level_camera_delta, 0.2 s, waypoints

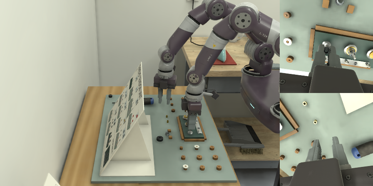R 115 702 1348, 0 100 0, -97 0 25, 26. L 212 716 1156, -1 100 0, -2 0 100, 11. Base. Camera 781, 0 44 90, 100 0 0

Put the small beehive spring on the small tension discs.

R500500500 L500509500500500500497 B500500500
